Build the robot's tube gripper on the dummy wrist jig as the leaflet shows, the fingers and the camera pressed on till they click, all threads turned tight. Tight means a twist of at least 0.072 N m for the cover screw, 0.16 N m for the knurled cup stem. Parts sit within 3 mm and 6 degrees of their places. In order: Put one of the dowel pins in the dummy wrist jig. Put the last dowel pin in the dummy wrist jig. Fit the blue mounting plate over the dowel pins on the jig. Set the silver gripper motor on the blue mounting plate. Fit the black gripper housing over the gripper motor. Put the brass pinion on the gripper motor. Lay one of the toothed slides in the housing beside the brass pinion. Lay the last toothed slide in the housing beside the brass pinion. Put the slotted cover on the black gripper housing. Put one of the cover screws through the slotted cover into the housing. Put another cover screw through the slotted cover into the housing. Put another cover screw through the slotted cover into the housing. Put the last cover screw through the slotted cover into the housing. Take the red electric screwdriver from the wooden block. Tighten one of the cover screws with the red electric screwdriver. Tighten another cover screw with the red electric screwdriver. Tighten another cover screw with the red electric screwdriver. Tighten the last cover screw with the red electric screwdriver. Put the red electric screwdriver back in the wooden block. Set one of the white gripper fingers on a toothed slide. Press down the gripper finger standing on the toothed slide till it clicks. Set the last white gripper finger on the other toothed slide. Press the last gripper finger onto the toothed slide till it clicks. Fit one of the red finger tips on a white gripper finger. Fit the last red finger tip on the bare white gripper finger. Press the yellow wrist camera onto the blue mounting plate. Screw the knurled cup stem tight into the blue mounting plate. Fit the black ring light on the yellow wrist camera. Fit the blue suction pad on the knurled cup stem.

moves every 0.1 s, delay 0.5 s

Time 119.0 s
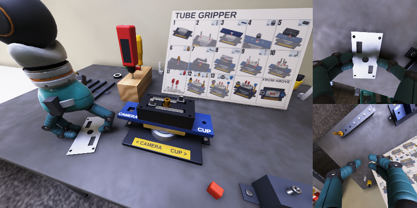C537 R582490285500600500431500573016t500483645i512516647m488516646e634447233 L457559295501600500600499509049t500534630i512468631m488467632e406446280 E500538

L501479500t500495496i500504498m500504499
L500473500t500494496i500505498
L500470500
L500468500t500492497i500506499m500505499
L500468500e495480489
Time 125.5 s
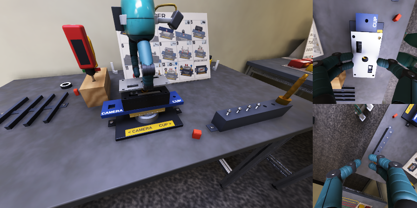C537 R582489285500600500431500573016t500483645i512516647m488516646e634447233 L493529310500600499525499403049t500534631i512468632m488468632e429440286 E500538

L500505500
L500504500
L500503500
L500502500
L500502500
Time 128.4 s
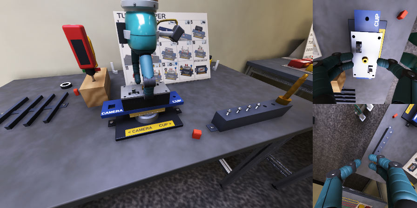C537 R582490285500600500431500573016t500483645i512516647m488516646e634447233 L493534310498600500524501403050t500535632i512468632m488468633e431443287 E500538

hold
hold
L500499500t500501500
L500493500
L500486500
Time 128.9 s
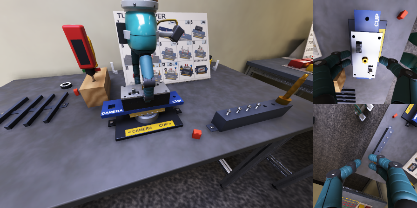C537 R582489285500600500431500573016t500483645i512516647m488516646e634447233 L493534310498600500524501403065t500541641i512459642m488458644e431443287 E500538

L500484500
L500486499
L500492499
L500498500
hold
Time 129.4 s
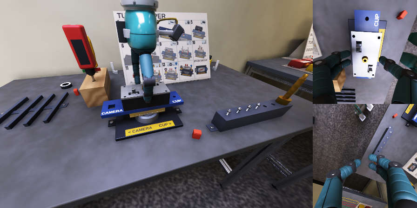C537 R582489285500600500431500573016t500483645i512516647m488516646e634447233 L493533310498600500524501403065t500542642i512459643m488459642e430442287 E500538

hold
R493498503500498500500
R485497507500496500500
R477504511500495500500
R470513514500493500500
R464522517500492500500
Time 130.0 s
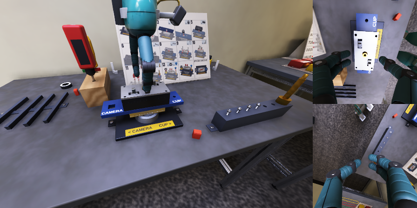C537 R582490285500600500431500573016t500483645i512516647m488516646e634447233 L493527310498600500524501403066t500542642i512459643m488459642e429439286 E500538

R460529518501492500500
R460535518501492501500
R463539517500492501500
R468542514500493501500
R473543512501494501500
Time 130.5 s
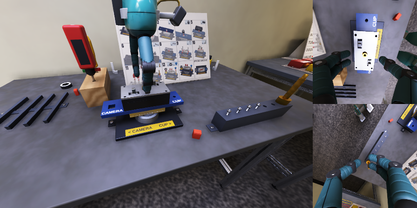C537 R573492289500600500426500567016t500483645i512516647m488516646e630452245 L493528310498600500524501403066t500542642i512459643m488459642e430439286 E500538

R481539508501496500500
R489534505501497500500e492515506
R495526502
R498518500
R499509500
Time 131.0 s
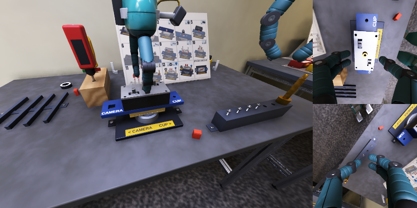C537 R552511299500600500417500555016t500483645i512516647m488516646e617466264 L493528310498600501524501403066t500542642i512459643m488459642e430439286 E500538

R500503500
hold
hold
R500507500
R500516500499500500500
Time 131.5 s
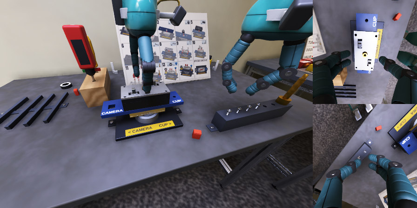C537 R546528302500600500414499551016t500483645i512516647m488516646e613474268 L493528310498600501524501403066t500542642i512459643m488459642e429439286 E500538

R500523500
R501526500
R500522500
R500515500
R500508500
hold
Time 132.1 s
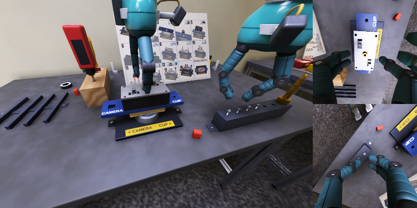C537 R546532302499600500414500551016t500483645i512516647m488516646e613477267 L493528310498600500524501403066t500542642i512459643m488459642e429439286 E500538

hold
hold
Rt500503500i500496499
hold
Rt500503500i500496499
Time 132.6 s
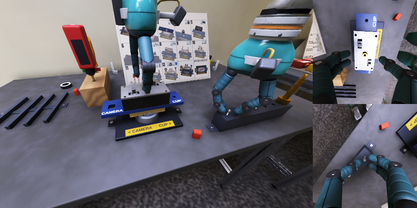C537 R546542302499600500414500551016t500483645i512516647m488516646e613482267 L493528310498600501524501403066t500542642i512459643m488459642e429439286 E500538

Rt500504499i500496498
Rt500504499i500496498
Rt500504499i500496498
Rt500504499i500496498
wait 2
R500496500
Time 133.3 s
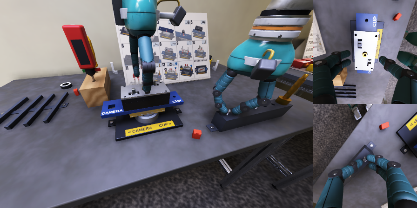C537 R546542302499600500414500551010t500487645i512511645m488516646e613482267 L493528310498600500524501403066t500542642i512459643m488459642e429439286 E500538

R500491500i500497499
R500485500
R499480500
R499478500
R500480500
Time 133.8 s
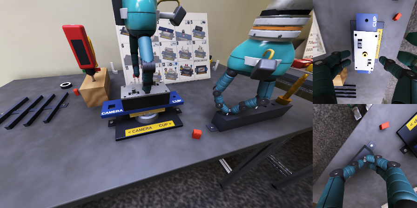C537 R546542302499600500414500551006t500490644i512509644m488516646e613482267 L493528310498600500524501403066t500542642i512459643m488459642e429439286 E500538

R501487501
hold
R500500500
hold
R499498500 L500498500
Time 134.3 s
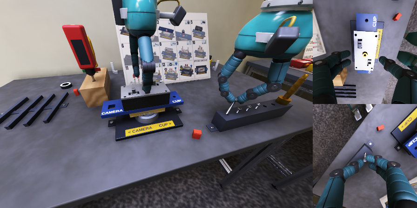C537 R546533302499600500414499551006t500490644i512509644m488516646e613478267 L493528310498600501524501403066t500542642i512459643m488459642e430439286 E500538

R497491500 L498490500
R494482501500501500500 L494481498
R484476503500502499500 L486473495500498500500e485481490
R473474505500504499500 L477469492500497500500e477478486
R460476507500505499500 L466467489500497500500e466478481
